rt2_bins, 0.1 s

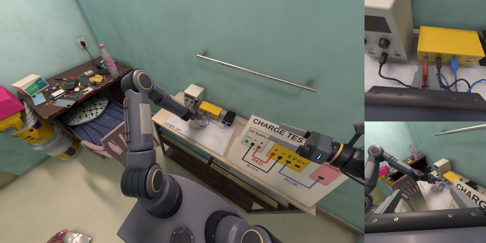R 405 -155 1074, 32 91 -27, 87 -40 -30, 110. L 611 209 774, 73 -6 -68, -9 -100 0, 10. Base. Camera 38 35 1435, 54 29 -79, 47 -88 0

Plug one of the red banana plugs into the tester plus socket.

0 128 128 128 128 128 128 0 130 128 128 128 128 128 254 128 128 128
